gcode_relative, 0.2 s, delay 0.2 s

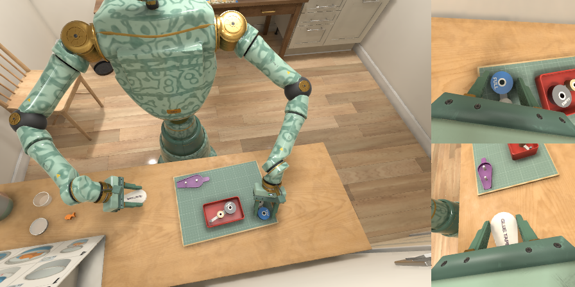R 479 -162 933, -3 61 -79, 100 6 1, 54. L 602 306 882, 60 -17 -79, -27 -96 0, 58. Base. Camera 725 76 1727, -47 9 -88, 15 99 2

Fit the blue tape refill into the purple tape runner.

T1 G91 G1 X0.0 Y0.0 Z0.0 A0.0 B0.0 C0.0 S44.3
T2 G91 G1 X-0.4 Y0.2 Z0.2 A0.0 B0.0 C0.0 S6.3
